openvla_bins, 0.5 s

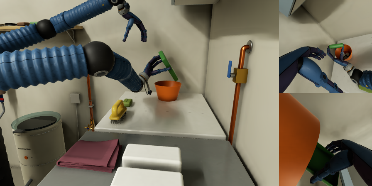R 164 -177 1126, 92 -37 -15, -14 -65 75, 99, tips 15 -14 143, 23 100 143, 5 101 143, -11 101 138. L -27 -301 1038, 1 96 28, -81 17 -56, 116, tips 15 27 139, 23 -111 142, 6 -111 142, -11 -112 137. Camera 368, -1 -96 -28

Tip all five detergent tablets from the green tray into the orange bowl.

128 121 112 136 122 171 185 128 128 128 128 128 128 128 128 128 128 128 128 128 128 128 128 128 128 255 128 128 128 128 128 128 128 128 128 128 128 128
